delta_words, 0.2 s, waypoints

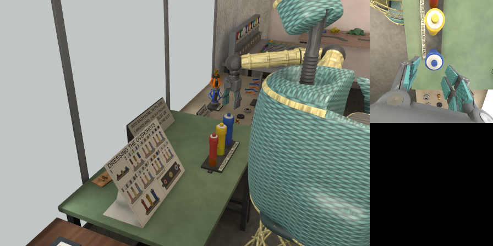R 256 798 1713, 0 100 0, -75 0 66, 60. Base. Camera 1064, 0 47 88, 100 0 0

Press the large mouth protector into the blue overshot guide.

R right 22 up 22 near 10 tipaway 0 B500500500
